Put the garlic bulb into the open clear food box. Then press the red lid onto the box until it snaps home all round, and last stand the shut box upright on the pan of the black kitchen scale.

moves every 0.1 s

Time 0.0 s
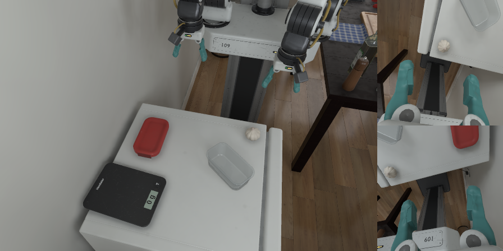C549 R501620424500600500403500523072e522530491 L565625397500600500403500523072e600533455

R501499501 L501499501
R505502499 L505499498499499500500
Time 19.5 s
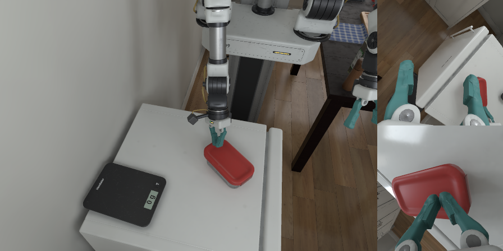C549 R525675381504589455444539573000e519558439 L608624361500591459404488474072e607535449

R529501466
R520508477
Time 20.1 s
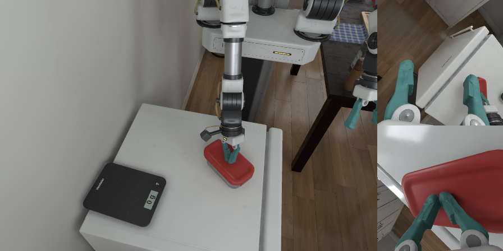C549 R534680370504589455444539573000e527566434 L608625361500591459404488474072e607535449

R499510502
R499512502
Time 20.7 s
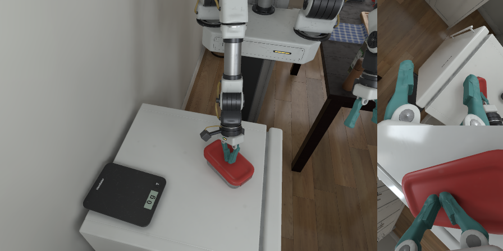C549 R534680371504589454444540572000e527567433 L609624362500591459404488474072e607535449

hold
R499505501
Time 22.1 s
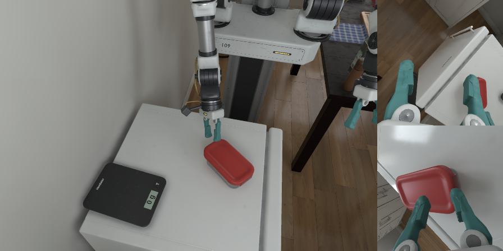C549 R520672388508586449446547570030e508555443 L609624361500591459404488474072e607535449

R499506502
R500513502500499500500
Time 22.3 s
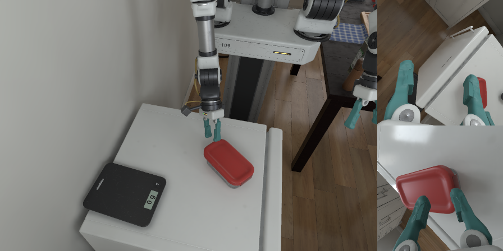C549 R520672388508586449446547570030e508555443 L608624361500591459404488474072e607535449

R500521502
R500523502
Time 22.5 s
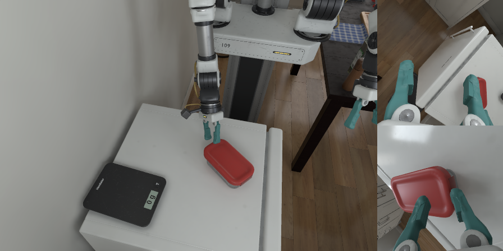C549 R520676388509586449445547570030e507558441 L608624361500591459404488474072e607535449

R500519502
R500510501
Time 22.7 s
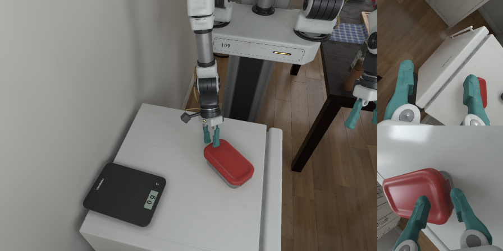C549 R520681388509586449445547570030e507562438 L608624361500591459404488474072e607535449

R500503501
hold
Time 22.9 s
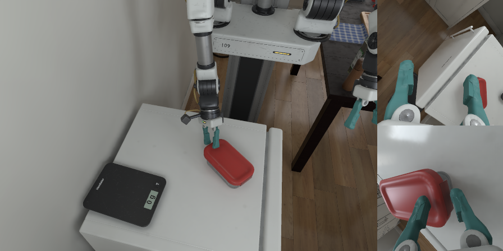C549 R520682388509586449445547569030e506563438 L608624361500591459404488474072e607535449

hold
R500499501500500500470
hold
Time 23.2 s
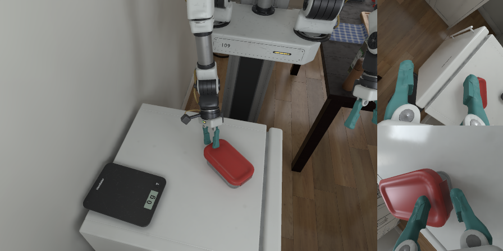C549 R520682388509586449445547569030e507563438 L608624361500591459404488474072e607535449

hold
hold
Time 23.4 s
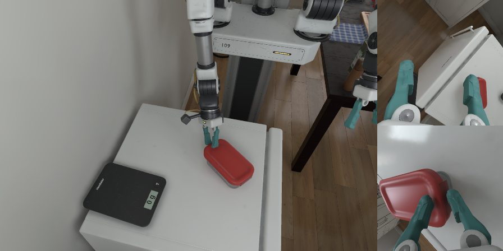C549 R520682388509586449445547570020e507563438 L608624361500591459404488474072e607535449

hold
hold
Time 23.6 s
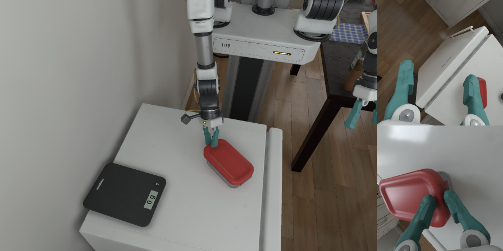C549 R520682388509586449445547570013e507563438 L608624361500591459404488474072e607535449

hold
hold
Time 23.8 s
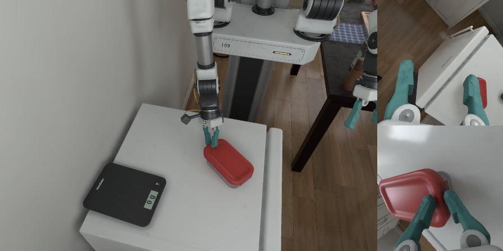C549 R520682388509586449445547570013e507563438 L608624361500591459404488474072e607535449

hold
hold
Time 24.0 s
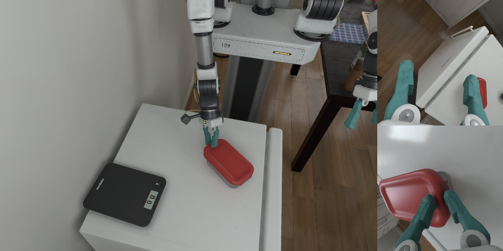C549 R520682388509586449445547570013e507563438 L608624361500591459404488474072e607535449

R499492501
R496484499500501500500
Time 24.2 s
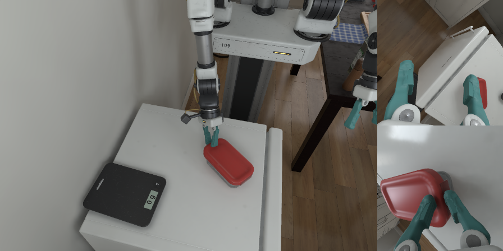C549 R520680388509586449445546570008e507562438 L608625361500591459404488474072e607535449

R485477494500505500500
R473477489500509500500
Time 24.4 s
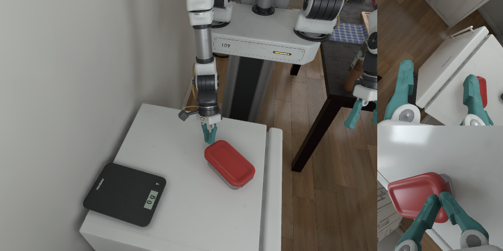C549 R517676387507586449448546572000e506559441 L609624361500591459404488474072e607535449

R470483488500509500500
R482493493
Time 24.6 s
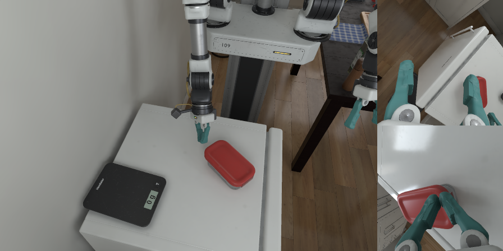C549 R511673384504586449452546575000e505557443 L608624361500591459404488474072e607535449

R493498498
hold
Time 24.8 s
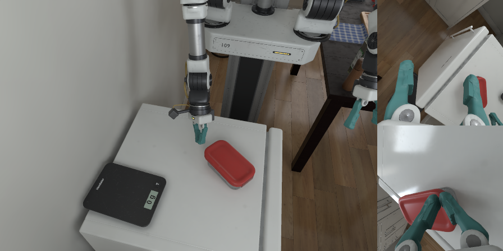C549 R510673384504586449453546575000e504557443 L608625361500591459404488474072e607535449

hold
hold
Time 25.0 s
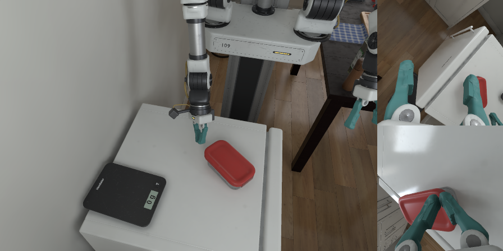C549 R510673384504586449453546575000e504557443 L608624361500591459404488474072e607535449

hold
hold
R503499502500499500530
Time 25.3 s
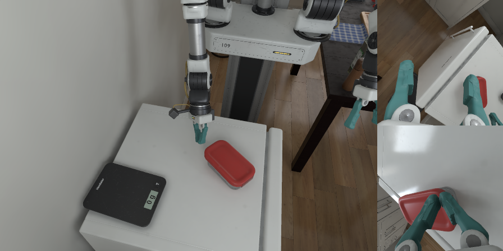C549 R510673384504586449452546575000e504557443 L608624361500591459404488474072e607535449

R507499503500498500500
R515498505500496500500
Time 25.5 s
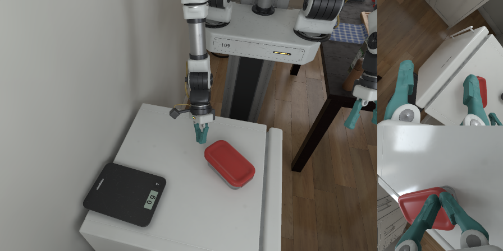C549 R511673384504586449452546574000e505557443 L608624361500591459404488474072e607535449

R520498507500494500500
R522502507499494499500
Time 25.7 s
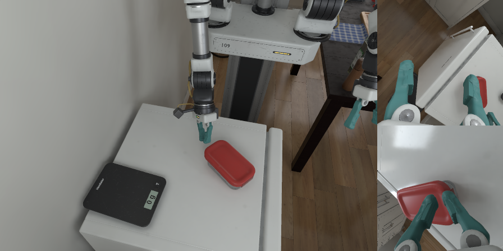C549 R515673385506586449449546572018e506556443 L608624361500591459404488474072e607535449

R520508507499494499500
R513516505
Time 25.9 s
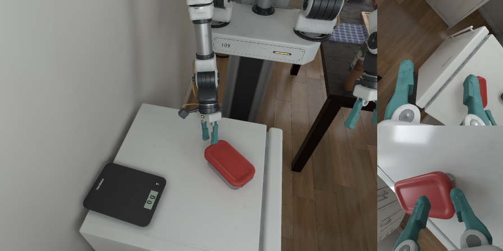C549 R519674386509586449446547570030e506557442 L609624361500591459404488474072e607535449

R506519502500498500500
R501518501
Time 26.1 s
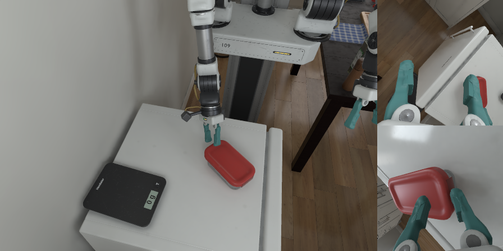C549 R521678387509586449445547569030e507560440 L608624361500591459404488474072e607535449

R500514501
R500509502
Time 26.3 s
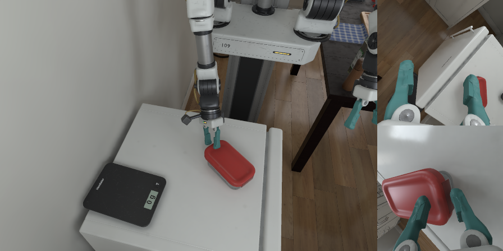C549 R521681387509586449445547569030e506563438 L608625361500591459404488474072e607535449

R500505502
hold
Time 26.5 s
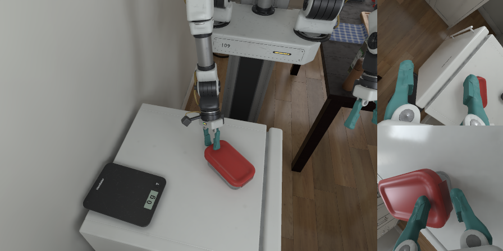C549 R521682387509586449445547569030e506564437 L608625361500591459404488474072e607535449

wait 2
R500499501500500500470
hold
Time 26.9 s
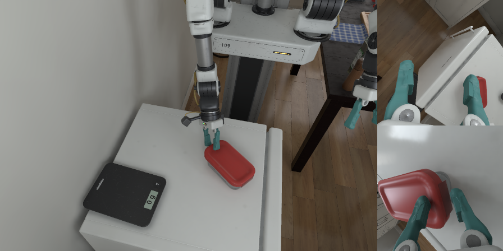C549 R521683387509586449445547569030e506564437 L608625361500591459404488474072e607535449

hold
hold
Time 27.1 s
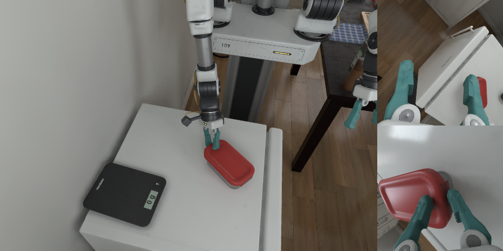C549 R521682387510585449445547569018e506564437 L608624361500591459404488474072e607535449

hold
hold
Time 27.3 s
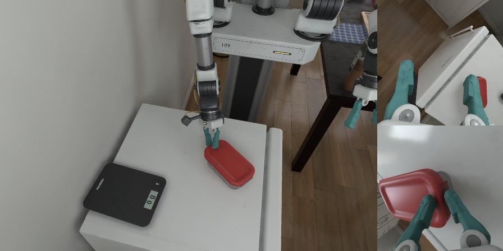C549 R521682387510585449445547569013e506564438 L608624361500591459404488474072e607535449

hold
hold
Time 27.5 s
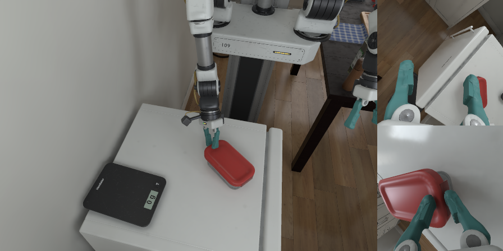C549 R521682387510586449445547569013e506564438 L608624361500591459404488474072e607535449

hold
hold
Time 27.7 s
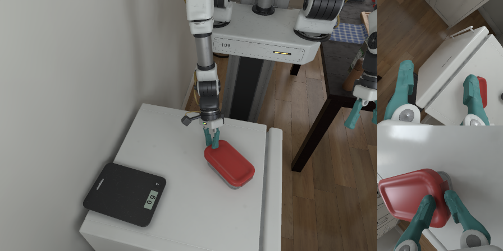C549 R521682387509586449445547569013e506564438 L608624361500591459404488474072e607535449

hold
hold
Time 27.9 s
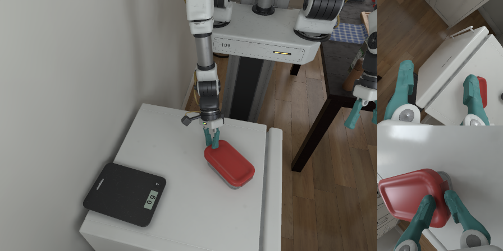C549 R521682387509586449445547569013e506564438 L608624361500591459404488474072e607535449

hold
R500500500
R500497500
R500492501
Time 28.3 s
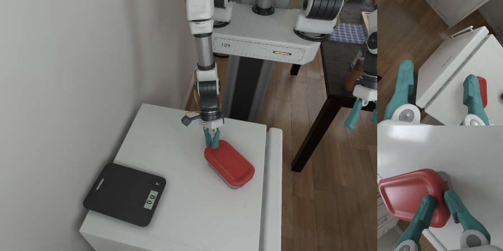C549 R521682387509586450445547569013e506563438 L608625361500591459404488474072e607535449

R500486501
R500479502
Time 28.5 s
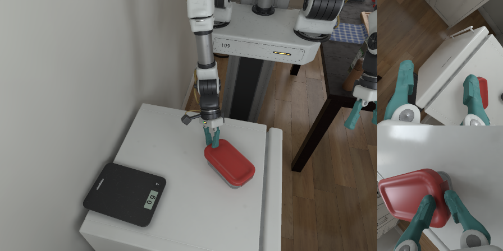C549 R521680387509586450445547569013e507561439 L608625361500591459404488474072e607535449

R500475501
R500477501
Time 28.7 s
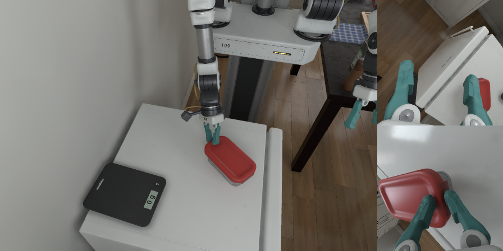C549 R521675387509586450445547569013e507558441 L608624361500591459404488474072e607535449

R500484500
hold
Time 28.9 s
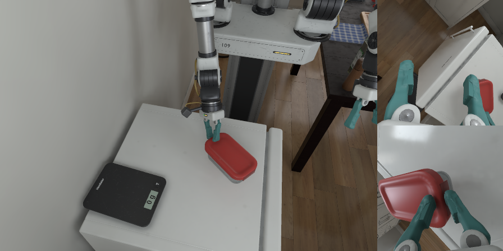C549 R521672387509586450445547569013e507555443 L608624361500591459404488474072e607535449

R500497501
hold
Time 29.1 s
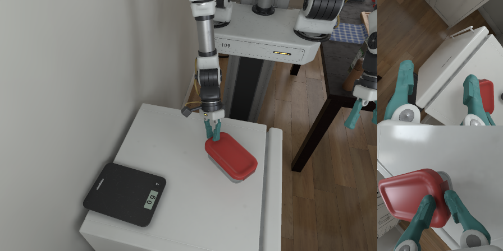C549 R521671387509586450445547569013e507555444 L608625361500591459404488474072e607535449

hold
hold
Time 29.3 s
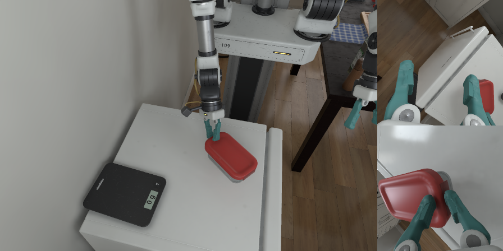C549 R521671387509586450445547569013e507555444 L608625361500591459404488474072e607535449

hold
hold
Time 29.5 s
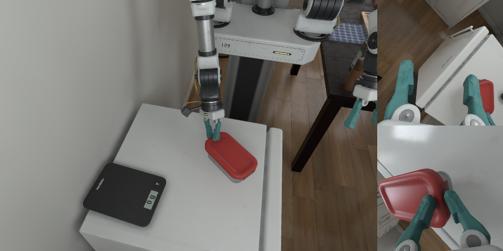C549 R521671387509586450445547569013e507555444 L608624361500591459404488474072e607535449

hold
R496499499499502500500
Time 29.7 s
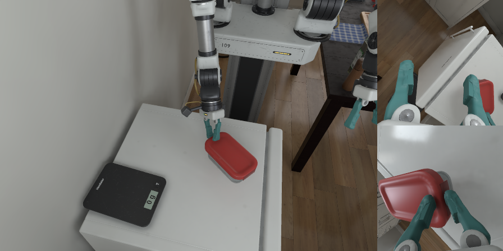C549 R521671387509586450445547569013e507555444 L608624361500591459404488474072e607535449

R490499496499503500500
R480499492499506499500
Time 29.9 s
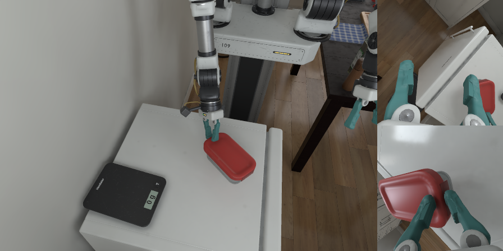C549 R519671386508586449446547570013e507555443 L608624361500591459404488474072e607535449

R471499490500508499500
R462499487500511500500
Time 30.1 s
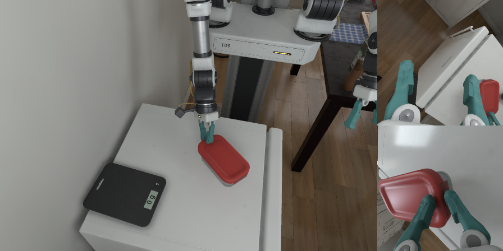C549 R514671384506586449450547573013e505556444 L609625361500591459404488474072e607535449

R457499486500512500500
R454499486499513500500
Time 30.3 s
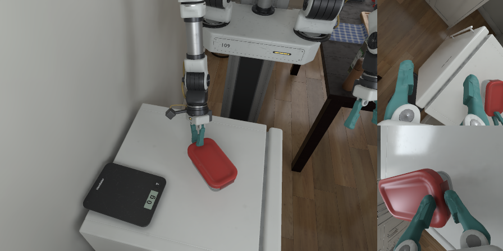C549 R505672381502586449456546577013e502557444 L608624361500591459404488474072e607535449

R454499487499513500500
R454499488499513500500
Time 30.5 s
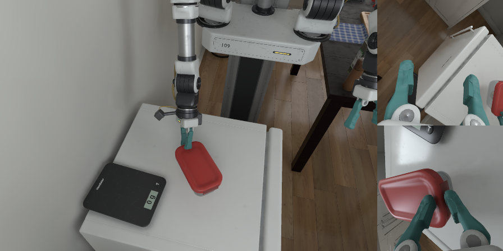C549 R496672378497586449463547580013e499559444 L608624361500591459404488474072e607535449

R453499489499513500500
R453499490500512500500
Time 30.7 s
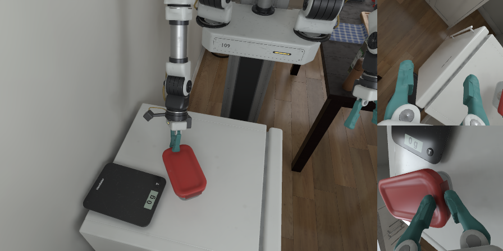C549 R487672376493586449471547583013e497560443 L608624361500591459404488474072e607535449

R453499491500512500500
R453499492499512500500
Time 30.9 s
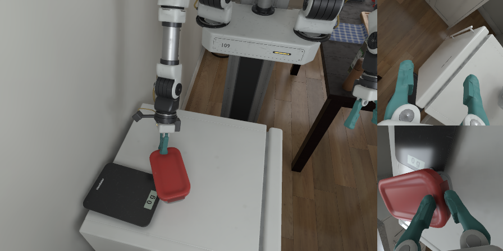C549 R478672374489586451477546586013e495562443 L608624361500591459404488474072e607535449

R453499494499513500500
R452499495499512500500
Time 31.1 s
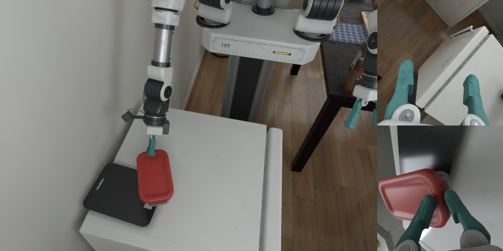C549 R469672373485586451485547587013e492565443 L608624361500591459404488474072e607535449

R453499496500512500500
R456499497499511500500
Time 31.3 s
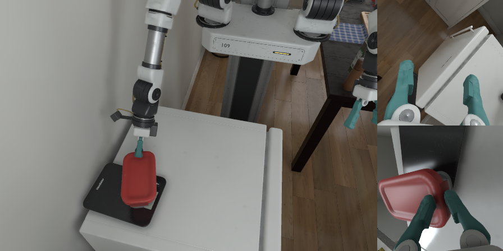C549 R459672372481586453492546588013e490568443 L608624361500591459404488474072e607535449

R464499498499509500500
R473499499499507501500
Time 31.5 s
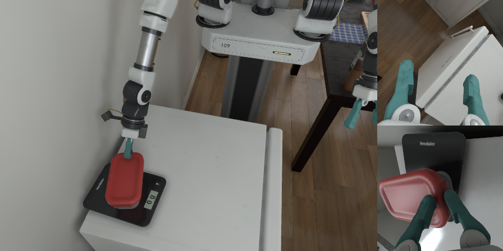C549 R453673371479586454497546589013e488570442 L608624361500591459404488474072e607535449

R483498499499504501500
R493498500
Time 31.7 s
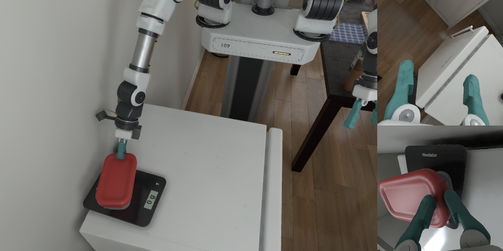C549 R447673371476586455501547588013e488572442 L608624361500591459404488474072e607535449

R498498501500501500500
hold
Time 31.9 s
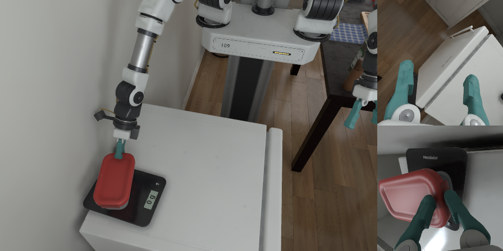C549 R447673371476586455501546589013e488572442 L608624361500591459404488474072e607535449

hold
hold
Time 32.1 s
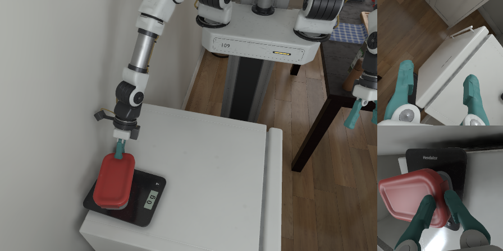C549 R447673371476586456502546589013e488572442 L608624361500591459404488474072e607535449

hold
hold
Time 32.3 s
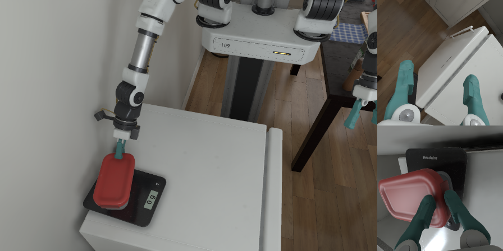C549 R447673371476586456502546589013e488572442 L608624361500591459404488474072e607535449

hold
R501498501
